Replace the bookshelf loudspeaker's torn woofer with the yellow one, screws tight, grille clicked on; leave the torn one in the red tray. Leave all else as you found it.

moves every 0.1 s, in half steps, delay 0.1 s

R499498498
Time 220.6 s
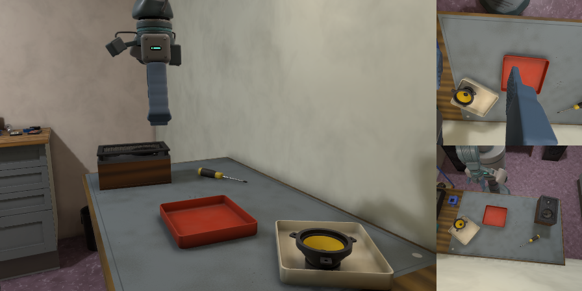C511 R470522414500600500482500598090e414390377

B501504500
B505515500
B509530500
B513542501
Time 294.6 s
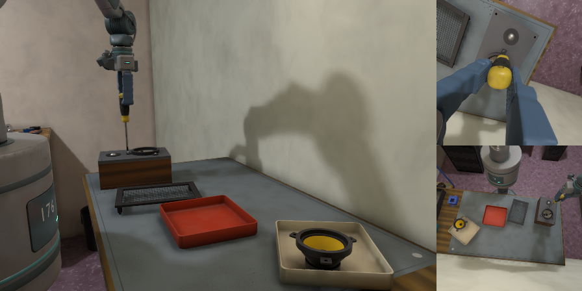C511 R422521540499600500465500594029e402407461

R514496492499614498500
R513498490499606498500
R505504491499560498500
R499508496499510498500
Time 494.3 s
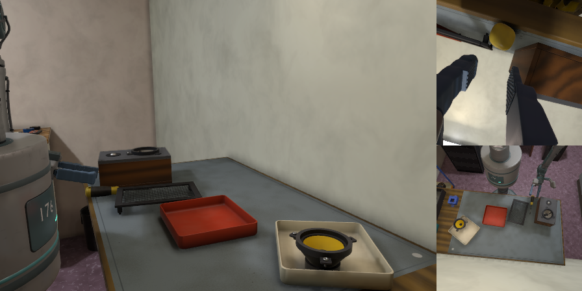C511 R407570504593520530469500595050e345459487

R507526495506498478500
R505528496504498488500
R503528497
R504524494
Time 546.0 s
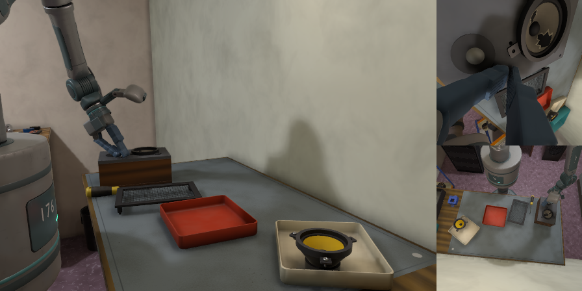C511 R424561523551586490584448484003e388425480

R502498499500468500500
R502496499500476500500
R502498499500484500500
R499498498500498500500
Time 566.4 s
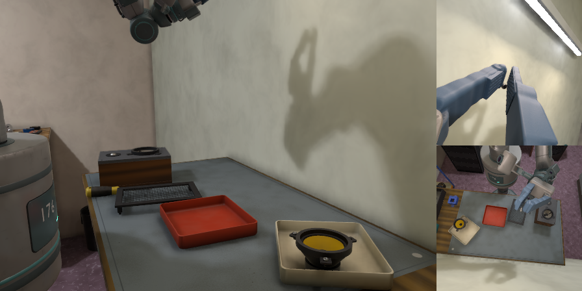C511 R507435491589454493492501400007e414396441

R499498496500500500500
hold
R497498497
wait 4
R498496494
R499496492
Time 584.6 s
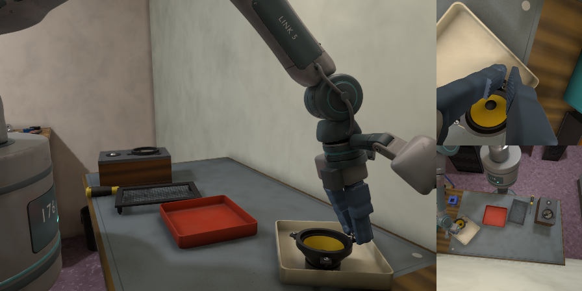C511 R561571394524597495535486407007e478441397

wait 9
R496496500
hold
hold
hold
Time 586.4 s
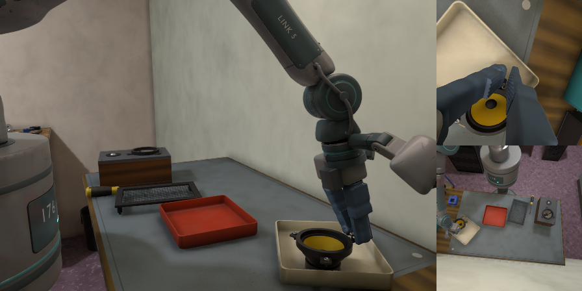C511 R561571394524597495535486407007e478441397

R498498501
hold
hold
hold
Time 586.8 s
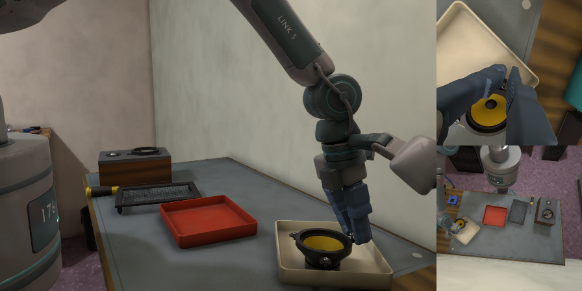C511 R561571394524597495535486407007e478441397

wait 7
R499498503
hold
R498500501
hold
hold
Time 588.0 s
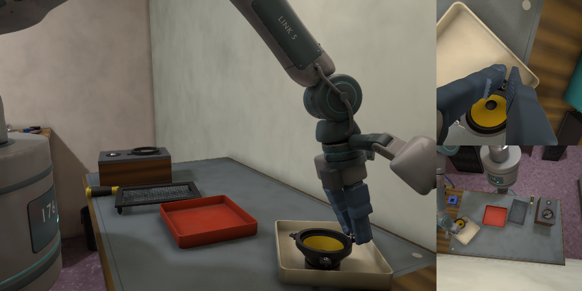C511 R561572394524597495535486407007e478441397

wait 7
R498496501
hold
hold
hold
R498496501
hold
R498496501
hold
hold
R498496501500500500506
hold
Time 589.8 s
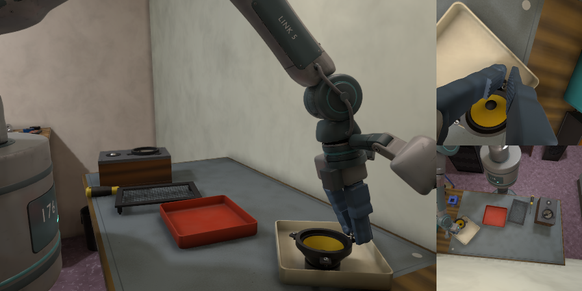C511 R561571394524597495535486407007e478441397

hold
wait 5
R498496501500500500518
R498494501
R498490501
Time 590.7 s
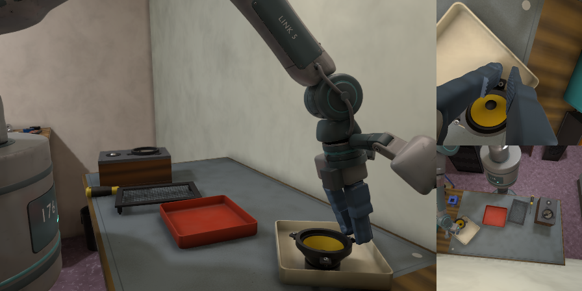C511 R561571394524597495535487407013e478441397

R499486503
R499478503
R495470504
R487464511498494501500
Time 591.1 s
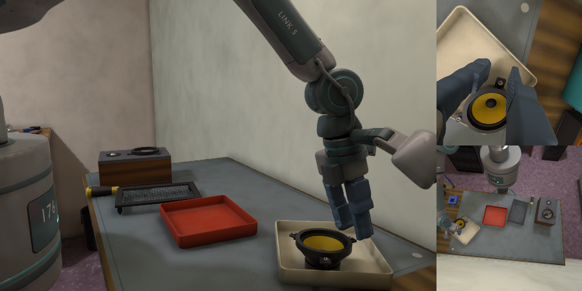C511 R561569394524597495535487407031e477439397

R477460522497486503500
R462464539497476508500
R448470553497468510500
R434480567496460510500
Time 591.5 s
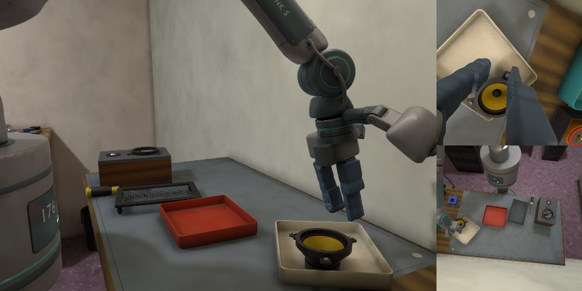C511 R557561399522597496544486411031e474432400

R425486577494454513500
R422490580494450513500
R422490580496450512500
R420492581496448512500
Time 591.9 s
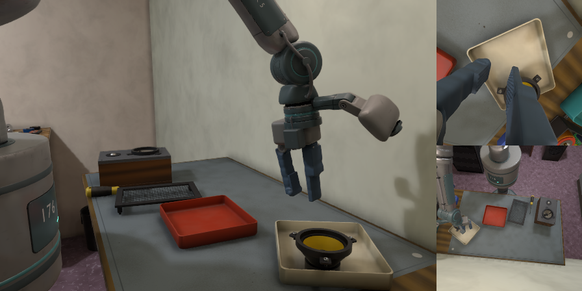C511 R542558415515599498572488432031e468424408

R420490581496446512500
R422490580498446512500
R422490580500446511500
R422492580500446511500
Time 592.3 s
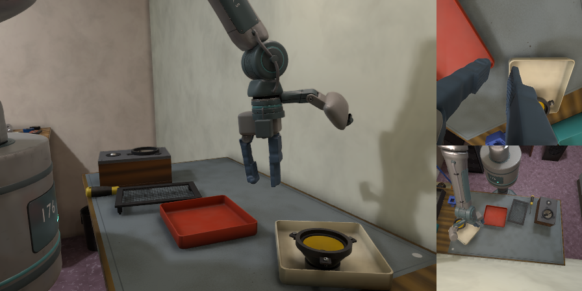C511 R525557432507600499594493467031e461419418

R421492579499446509500
R422490580499444509500
R422488580501444508500
R421490579501442508500
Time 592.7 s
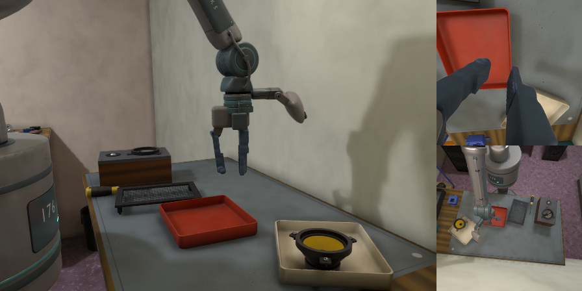C511 R510555448502600499600498503031e454415428

R423490578502442506500
R424492580502442506500
R424490580502442506500
R424490580504442505500
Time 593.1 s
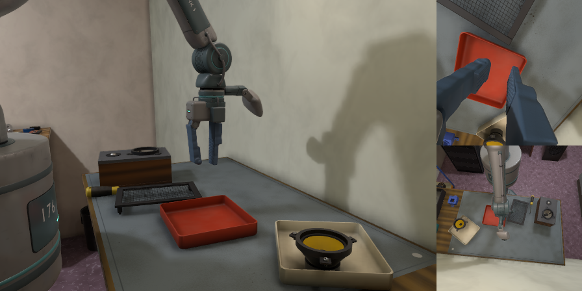C511 R493554465498600498589503545031e446413438

R423490578504442505500
R423490578504440505500
R424490580506440504500
R424490580508442503500
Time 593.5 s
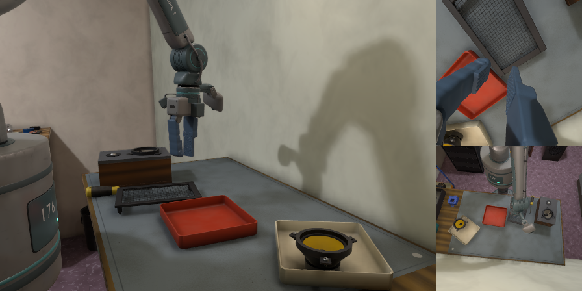C511 R475552485495600498555504583031e437411447

R426490579507442502500
R426490579507442502500
R424490580507442502500
R424490580507444502500
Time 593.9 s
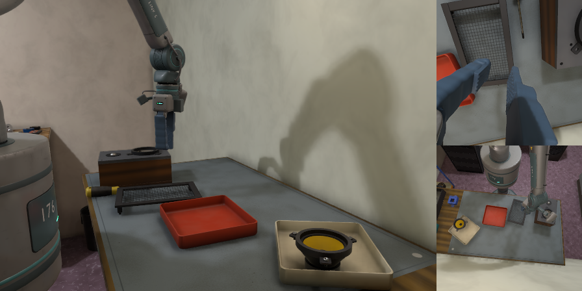C511 R458550503495600499513501599031e427411455

R425490582509444501500
R425490582511444500500
R426490579511446500500
R432494572509450501500
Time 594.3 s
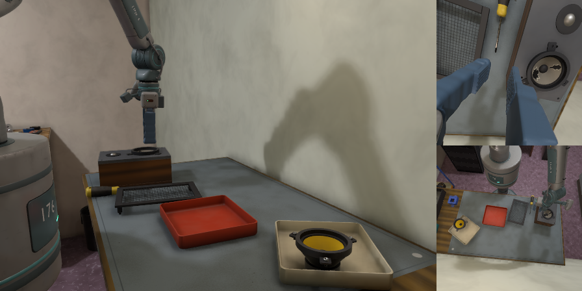C511 R442549521495600502470496595031e417413463

R440500565509456501500
R456508552509466501500
R472516539506476500500
R487520522503488501500
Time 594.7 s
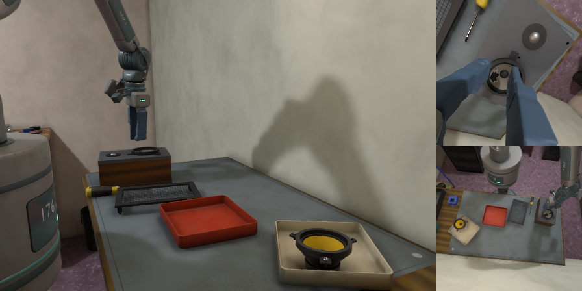C511 R429549535494600506440492580031e411417469

R497520510503496501500
R501510502
hold
hold
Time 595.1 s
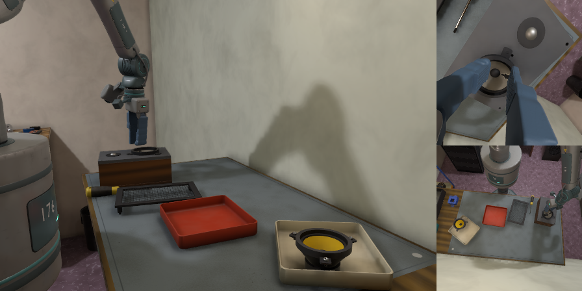C511 R428553539493600507435490576031e411420472

hold
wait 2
R500498496
hold
hold
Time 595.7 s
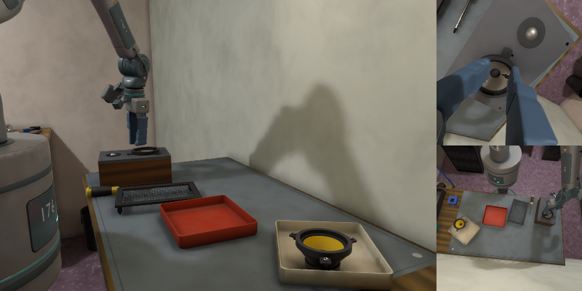C511 R428553539493599508436490576031e411420472

hold
R503502503
R513508510
R519512514
R519512514
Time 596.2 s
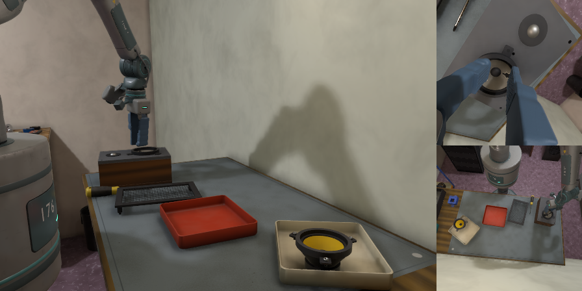C511 R429554539493600508436490576031e412422473

R513514510499500498500
R507516508
R501514504
R499510503
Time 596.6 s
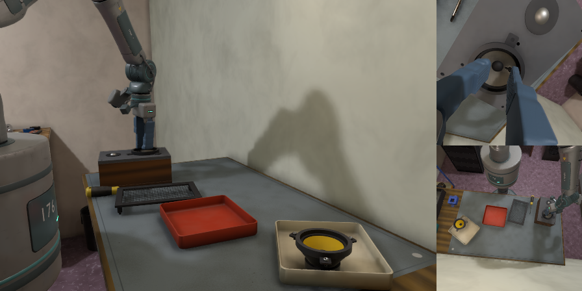C511 R433558543494600507436491576031e414426476

R496506501
R496504500
R496500500
hold
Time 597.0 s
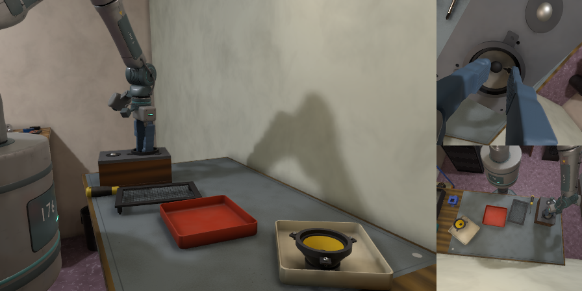C511 R432561544494600507435491576031e414428477

hold
R499496498500500500515
hold
hold
hold
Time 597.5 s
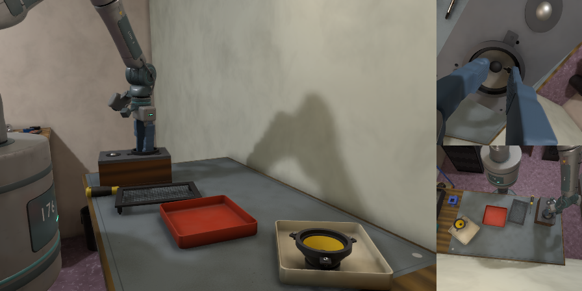C511 R432561544494600507435491576033e414428477

R499498496
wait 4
R499496496
R499494496
R499490498
R499484498
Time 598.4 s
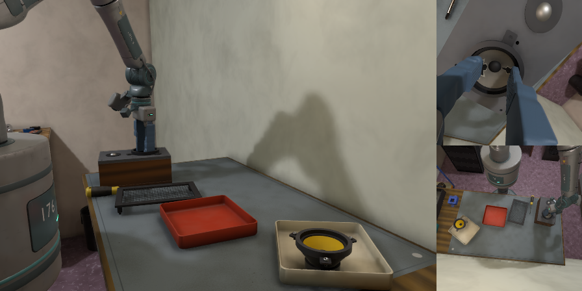C511 R432561544494600507435491576043e414428477

R499480498
R497482499
R497486499
hold
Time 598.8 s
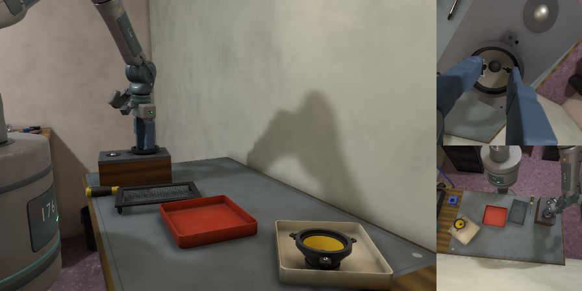C511 R432558544494600507436491576043e413427476

R499494498
hold
R499494498
R499486498
R499476498
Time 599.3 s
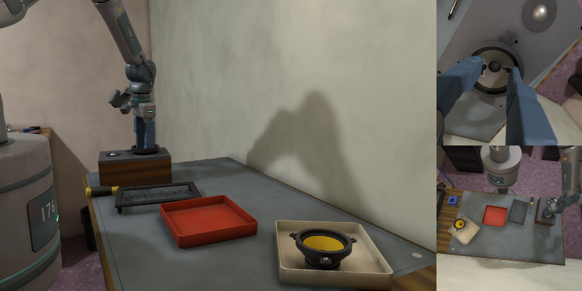C511 R432558544494600507436491576043e413426476

R499464496
R498456494
R504452488
R511454478500502500500
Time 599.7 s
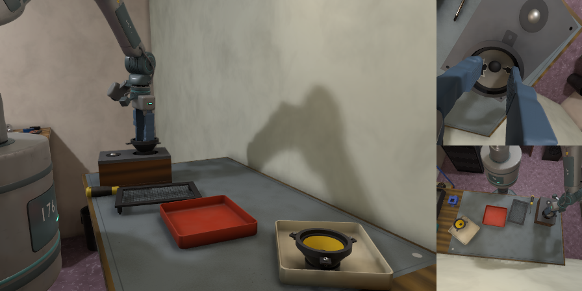C511 R432550544494600507435491576043e412423473

R521464461500504500500
R530476445500504500500
R540490428500506500500
R548500416500508500500
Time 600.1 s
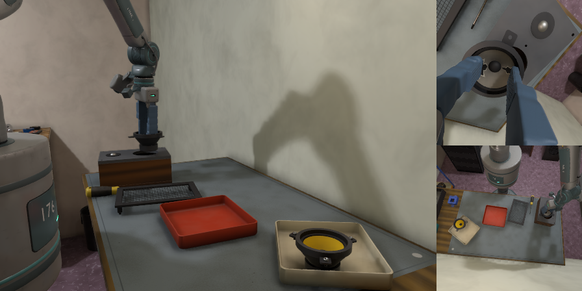C511 R438545534494599508438490578043e414416467

R552506408497508499500
R552508408497508499500
R552508408497510499500
R552508408497510499500
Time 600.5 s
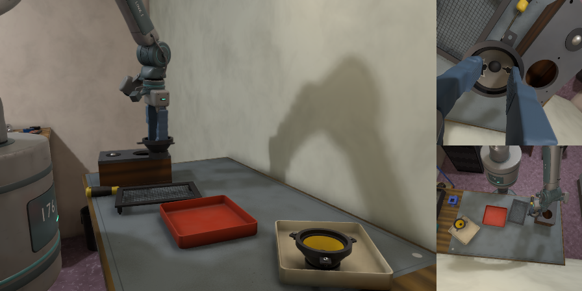C511 R450547515494599508443490581043e421411458

R552508408499508498500
R552508408499508498500
R552508408497510499500
R552508408498510501500
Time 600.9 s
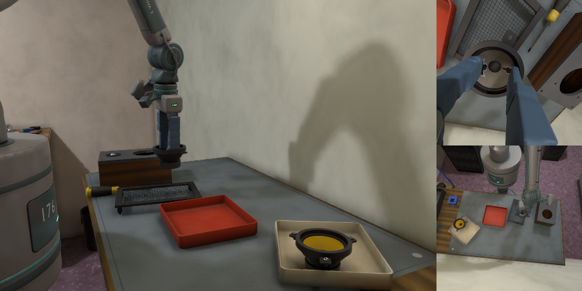C511 R461550495495600508448490585043e428408450

R552508408498508501500
R552508408497508499500
R553508410499508498500
R553508410499508498500
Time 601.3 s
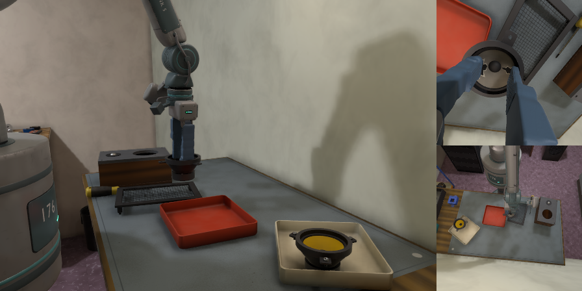C511 R473553476495600509454490588043e437407441

R550510409497508499500
R548512414497508499500
R542516427497508499500
R534522444497506499500
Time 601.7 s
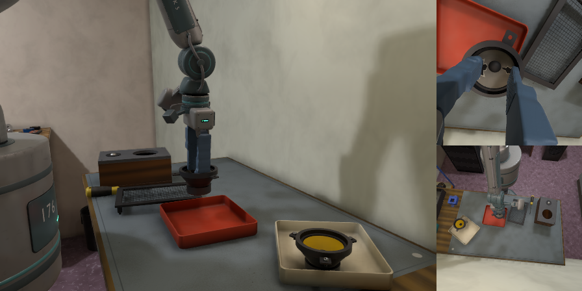C511 R483555459495600509459490591043e445408431

R522524463499504498500
R511522478
R504512488
hold
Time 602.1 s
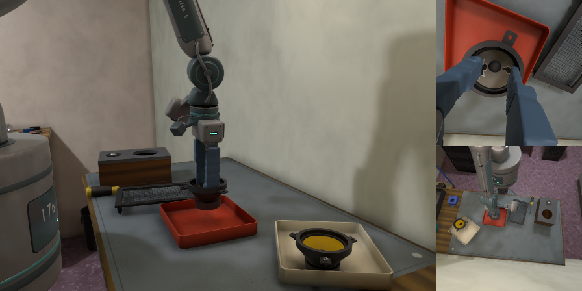C511 R489562450496600509462490592043e452412427

hold
hold
R493508494
R487520490
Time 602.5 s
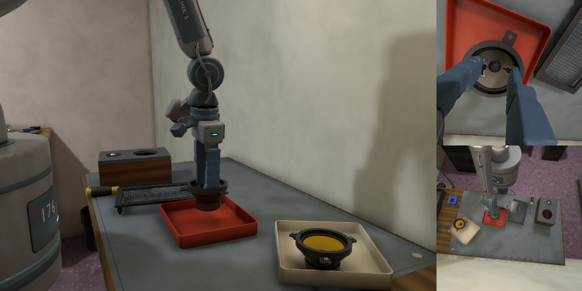C511 R489562450496600509462491592043e452413427

R487526488
R490526491
R493522494
R494516496
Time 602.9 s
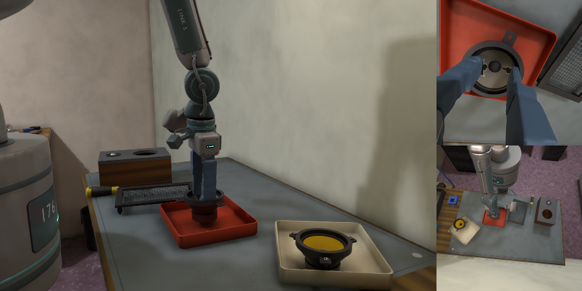C511 R487568448496600509462491592043e455416428

R497506497
hold
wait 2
R499498498
R499500498
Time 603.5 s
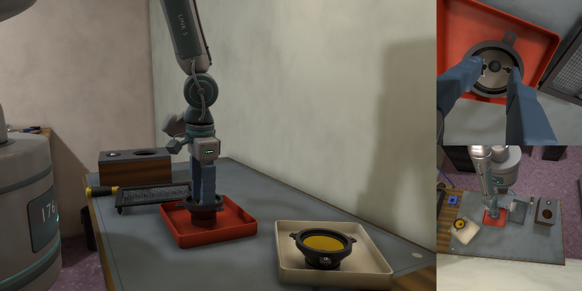C511 R486571448496600509462491592043e457418429

R499502498
R497502499
R497498499
hold
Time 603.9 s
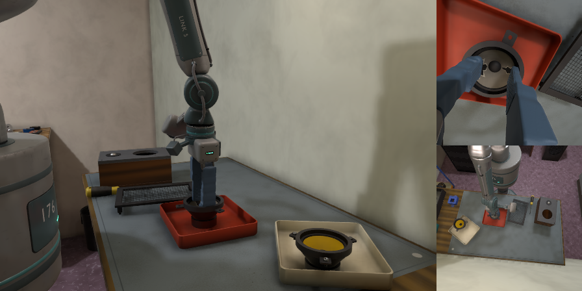C511 R486571448496600509462491592043e457419429

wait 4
R499498498500500500490
hold
hold
hold
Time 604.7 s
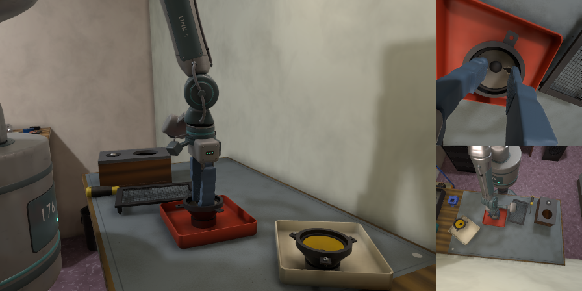C511 R486571448496600509462491592033e457419429

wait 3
R499496496
hold
R499492496
R500486496
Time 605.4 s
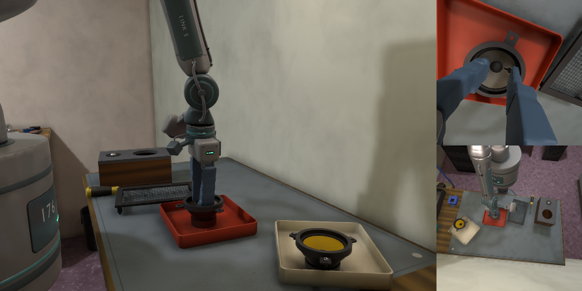C511 R486571448496600508462491592033e457419429

R500482494
R498482494
R499488498
hold
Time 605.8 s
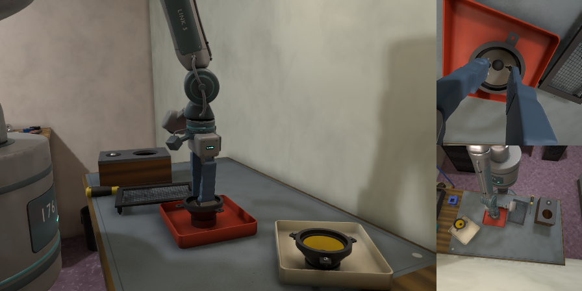C511 R487568447496600509462491592033e456416427

hold
hold
R503486490500500500497
R512474480
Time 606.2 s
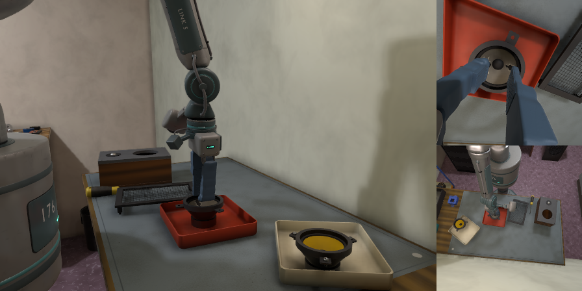C511 R487568447496600508462491592033e455416427

R525470466500502500500
R539474452
R552478436500504500500
R562484424
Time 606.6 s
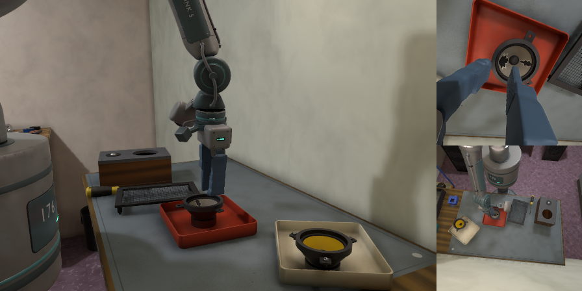C511 R494562439496600509463491592030e455413421

R566490418499504498500
R567490415499504498500
R568490417500504500500
R566490418498504501500
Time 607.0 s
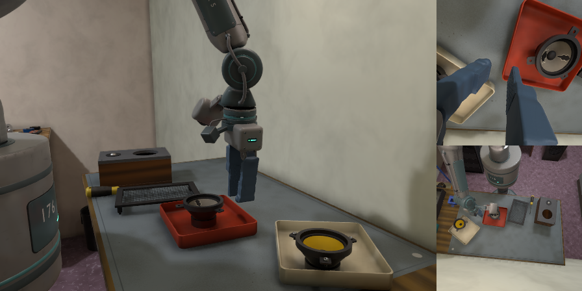C511 R509560421497600509466490593030e460415409

R566490418497504499500
R567490420499504498500
R563494426499504498500
R556500435
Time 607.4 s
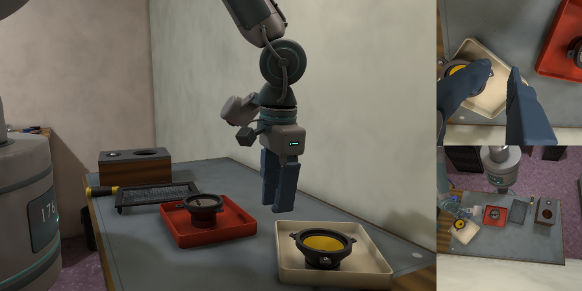C511 R524558403497600509468490594030e465420398

R545508452499502498500
R534516467
R522520485
R509520496
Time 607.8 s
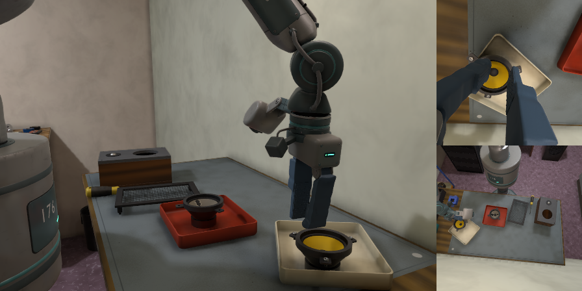C511 R534561393497600509470490595030e470427392

R503510501
hold
hold
hold
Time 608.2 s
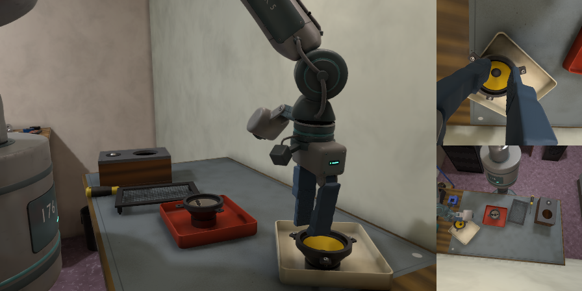C511 R535563393497600509470491595030e472429391

hold
hold
R496498501
R497498503
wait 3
R506502504
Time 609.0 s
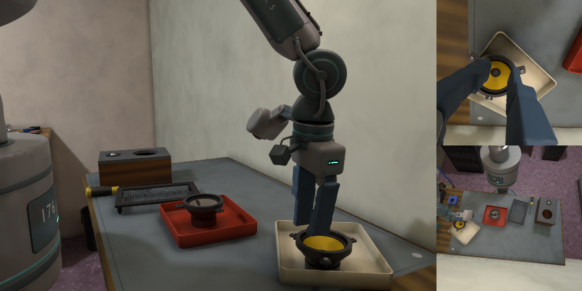C511 R535563393497600509469491595030e472429392

R514508507
R521514509
R521518509
R518518508500502500500
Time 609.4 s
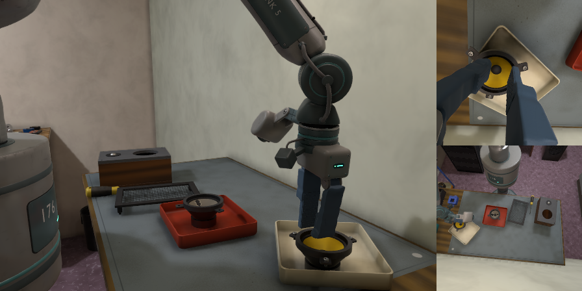C511 R538566394497600509470491595030e474433392

R511516506
R504514505500500500500
R498512505
R496508506
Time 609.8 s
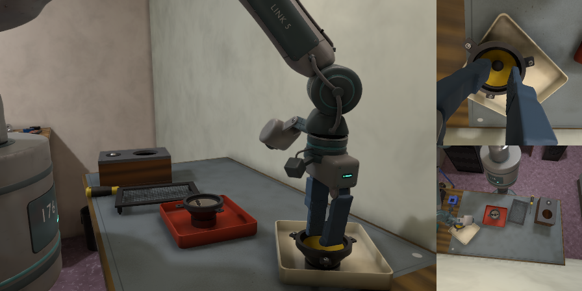C511 R541569395497600509470490595030e476437393

R496502506
hold
R497498503
hold
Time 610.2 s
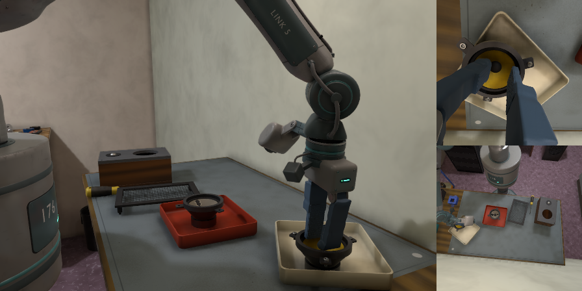C511 R541571396497600509470490595030e477438393

hold
R498498501500500500516
hold
hold
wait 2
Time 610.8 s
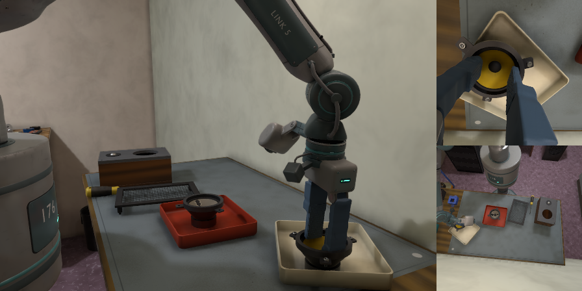C511 R541571396497600509470490595043e477438393

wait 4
R498496501
R498494501
R498490501
R498484501
R498482501
R498482501
